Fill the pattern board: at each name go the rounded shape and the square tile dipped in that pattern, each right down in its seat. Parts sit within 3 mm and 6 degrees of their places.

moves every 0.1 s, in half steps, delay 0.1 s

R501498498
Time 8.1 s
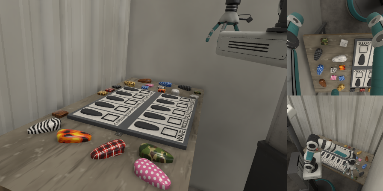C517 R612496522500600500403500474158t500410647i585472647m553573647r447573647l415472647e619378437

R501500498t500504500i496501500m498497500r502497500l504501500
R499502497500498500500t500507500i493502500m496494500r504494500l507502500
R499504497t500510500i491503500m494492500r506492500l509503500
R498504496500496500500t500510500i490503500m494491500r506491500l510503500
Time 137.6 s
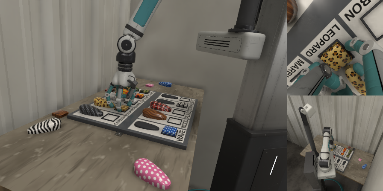C517 R484572442499600500411500546059t500528601i538489650m526535647r476534646l466489647e537421446

Rm492496498
R503498502m491495497
R503490502m492496497
R502480501m495498499
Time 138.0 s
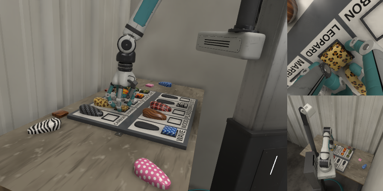C517 R484571442499600500411500546054t500528601i538489650m520529646r476534646l466488647e537421446

R502468501i501499499m502501501
R503462499i503498499m505502502
R502474501m506503502r499501501
R502490501i504498499m504502501
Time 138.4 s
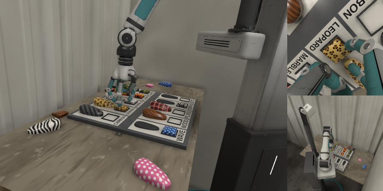C517 R484565443499600500411500546055t500528600i540488649m520530646r476534646l466488647e540416446

Ri503498499
Ri502499499
R502498501t500490517i484505498m494491500r509487500l509503499
R501494510t500459540i487504498m496494500r507489500l505502499
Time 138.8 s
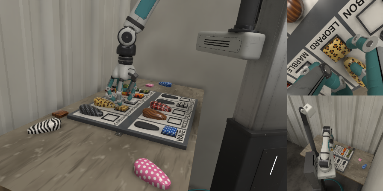C517 R484565443500600500411500546056t500528601i542487648m522531647r475535647l466489647e540416446

R498488525t500443543i492502499m498497500r504494500l501501500
R494486552t500448528i503499499m503504500r498502499l494498500
R491488575t500469510
R484492603t500486502
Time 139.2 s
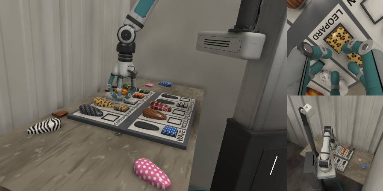C517 R482563450500600500411500546048t500472645i533489647m520528647r480528647l468489647e540415450

R482496620r499502500
R482500632l499500500
R481498636t500499500
R481498636
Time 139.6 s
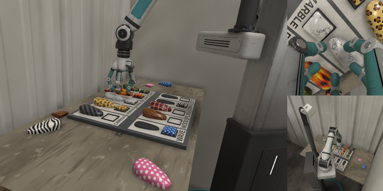C517 R478562477500600499411500546058t500463646i535489647m522530647r478530646l465488647e540418463

R481498634
R481498634
R481498634
R482498628
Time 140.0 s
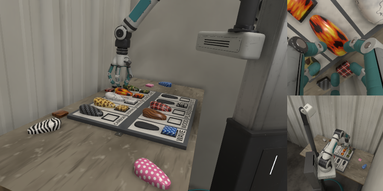C517 R473562506500600499411500546058t500463646i535489647m522530647r478530646l465488647e540425479

R484498617
R486498597
R490500573
R496510543
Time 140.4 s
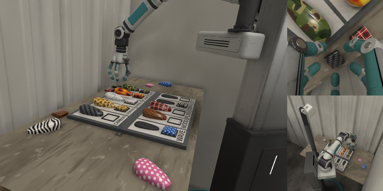C517 R470562530500600499411500546058t500463646i535489647m522530647r478530646l465488647e541436491

R500520522502502501500
R500522507
R502520501
R501510498
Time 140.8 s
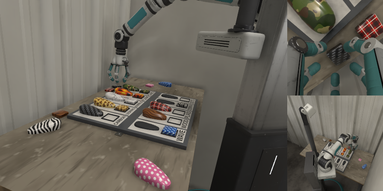C517 R469567535500600499412500547058t500463646i535489647m522530647r478530646l465488647e541442494

hold
hold
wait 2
R504498498
R505498496
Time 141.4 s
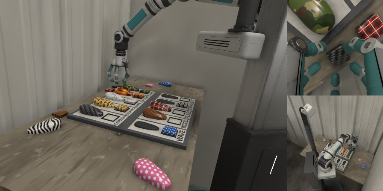C517 R469568535499600499412500547058t500463646i535489647m522530647r478530646l465488647e540443494

hold
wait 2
Rt500505502m503505500r495506501
Rt500507501
Rt500509500m504505500r495506501
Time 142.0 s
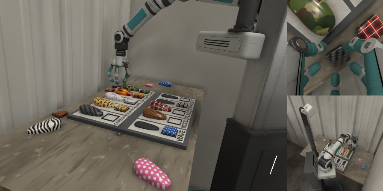C517 R469568535499600500412500547059t500464647i535489647m522531647r478531647l465488647e540443494

Rt500517493m504505500r496506500
Rt500517492m504505500r496506500
Rt500515493m504505500r496505500
Rt500512494m504505500r496505500
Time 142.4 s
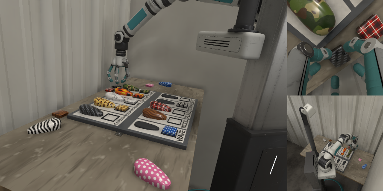C517 R469568535499600499412500547059t500483641i535489647m527538647r471539647l465488647e540443494

Rt500511495m503504500r496505500
Rt500510495r496505499
Rt500510495
Rt500510495
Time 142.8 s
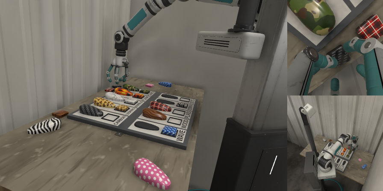C517 R469568535499600499412500547058t500496635i535489647m531542647r467545647l465488647e540443494

Rt500509494
Rt500510493
Rt500511488
R503500499t500511489
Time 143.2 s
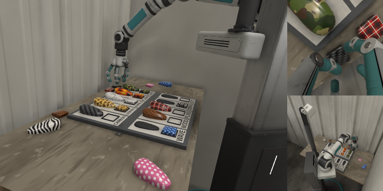C517 R469568535499600499412500547061t500507629i535489647m531542647r466546646l465488647e540443494

R503502499t500510489
R503506499t500509489
R503510499t500509489
R503514499t500507490
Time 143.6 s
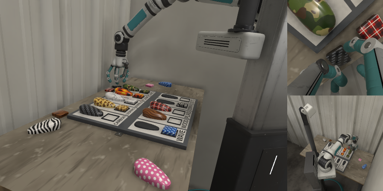C517 R469569535500600499412500547070t500520615i535489647m531542647r466546646l465488647e540444494

R503514499t500505492
R504516498
R504516498t500501496
R501514498t500501497
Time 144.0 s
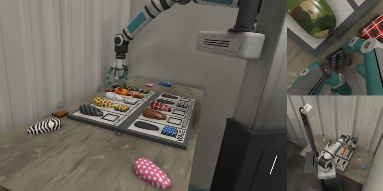C517 R469573535500600499412500547075t500527604i535489647m531542647r466546646l465488647e540447495

R501510498t500501497
R504508498
hold
R503498499t500500499
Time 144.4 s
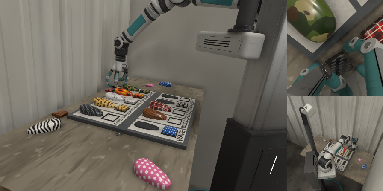C517 R469576535500600499412500547076t500528601i535489647m531542647r466546646l465488647e539450495

hold
hold
Rm495494500r505494500
Rm496495500r504495501
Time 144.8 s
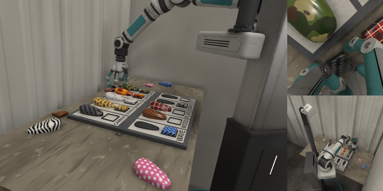C517 R469576535500600499412500547076t500528600i535489647m531542647r466546646l465488647e539450495

Rm496495500r504495501
Rm496495500r504495501
Rm496495500r504495500
Rm496495500r504494500
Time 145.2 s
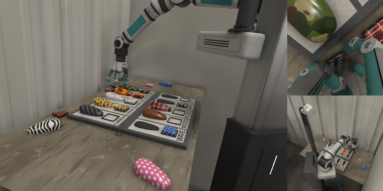C517 R469576535499600499412500547065t500528600i535489647m526536647r471540647l465488647e539450495

Rm496495500r504494500
Rm496494500r504494500
Rt500500501r504494500
Rr504494499
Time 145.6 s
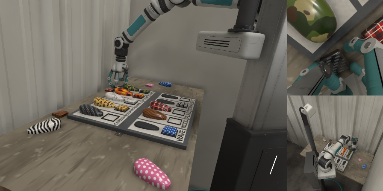C517 R469576535499600499412500547054t500528600i535489647m521529647r476532647l465488647e539450495

Rt500499500
Rt500500499r502497499
Ri496501501m499498500r503497500l504501501
Rr502498500
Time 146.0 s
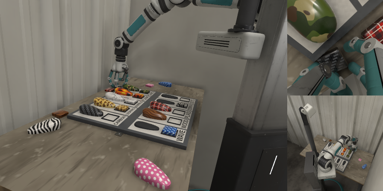C517 R469576535499600499412500547049t500528600i535489647m520528647r479528647l465488647e539450495

hold
Rt500500501i496501501m499499499r502498500l504501501
Ri496501501m498499499r502497500l504502501
Ri495502500m498499498r502496499
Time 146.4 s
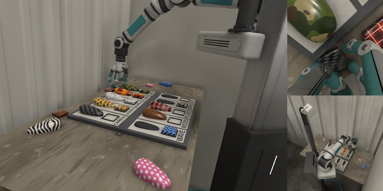C517 R469576535499600500412500547047t500528600i531490648m520527647r481527647l468489649e539450495

Rt500500499i494502499m497498498l504502500
Ri493502498m496498498r502496498l505503499
Ri494502499r501497498
Ri493502498r500497498
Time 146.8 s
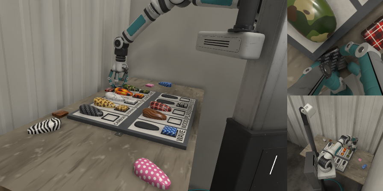C517 R469576535499600500412500547046t500528600i525492648m519527646r481526646l469490650e539450495

hold
hold
R503482499i495501498m501499501r500500501
R504466498i492502497m501498501
R503448492i491502496m501497501
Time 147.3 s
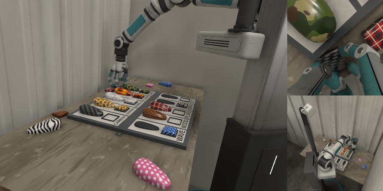C517 R469574535499600500412500547047t500528600i525492648m519527646r481527646l468491650e540447495

R503438481r501499501
R503444459500498500500i491501496m500497500r501498500
R504458436t500500501m499498499
R506478408501496498500
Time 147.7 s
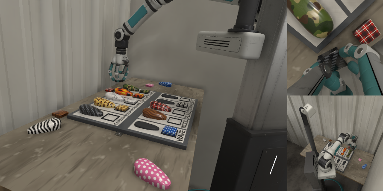C517 R470563529499600500411500546046t500528600i523493647m520525647r481527648l467491650e541435490

R507490385
R508498369498496499500
R508498361497496501500
R509498360500494500500
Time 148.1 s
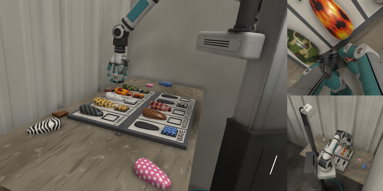C517 R471561504500600500410500543045t500528600i522492647m520524647r481526647l466491650e539425477

R509496360500494500500
R508498361
R508498361498496499500
R509498360498494499500
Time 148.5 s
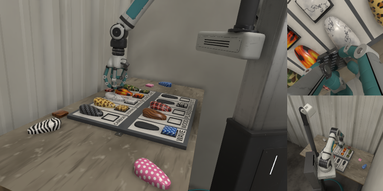C517 R472561477500600500409500541045t500528601i522492647m520524647r481526647l466491650e538421465

R508496361499494502500
R510498362499496502500
R509498364500496500500
R508500373498496499500
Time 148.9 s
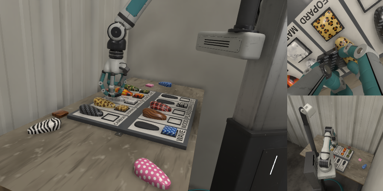C517 R474561443500600500407500537045t500528600i522492647m520524647r481526647l466491650e538419445

R508506387497496501500
R507520413497496501500
R505534438
R502536465
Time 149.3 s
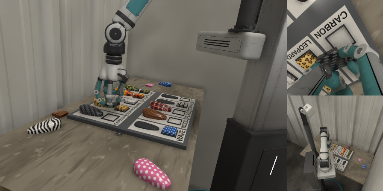C517 R475564421500600500406500534045t500528601i522492647m520524647r481526647l466491650e538423434

R502528487500500500500
R502514497
hold
hold
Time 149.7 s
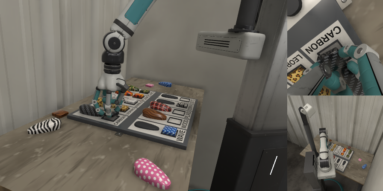C517 R475570417500600500406500534045t500528600i522492647m520524647r481526647l466491650e536426432

hold
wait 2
R501498503
R501498506
hold
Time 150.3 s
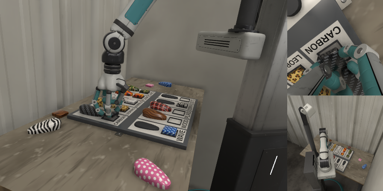C517 R475570418500600500406500534045t500528600i522492647m520524647r481526647l466491650e536426432

R502498501
hold
hold
R503500495500490500500
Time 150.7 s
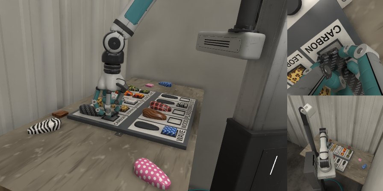C517 R474570418500600500406500534045t500528601i522492647m520524647r481526647l466491650e536426432

R502502489500482500500
R502504489500482500500
R502504494500488500500
R503504499
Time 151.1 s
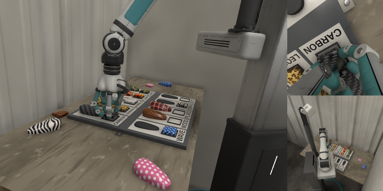C517 R475570416500600500403500525045t500528600i522492647m520524646r481526647l466491650e536427431

R502504501
hold
Ri499501500m499503500r500500499
Rm499506501r499501499
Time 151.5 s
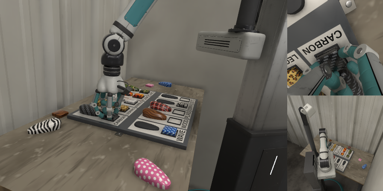C517 R474571416500600500403500523045t500528601i522493646m520524646r481526647l466491650e536428431

Ri499501501m499507501
Ri504499499m501505499r497504499l494498500
Ri504498499m504503499
Ri504498499m505502499r497504500
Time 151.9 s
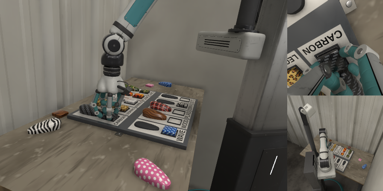C517 R475571416500600500403500523049t500528601i524493648m518530647r480528646l466490650e536428431

Ri504498499m506503500r498503501l494498500
Ri504498500r500501501l498499500
Rr502499501
Ri502499501r504498501l501500500
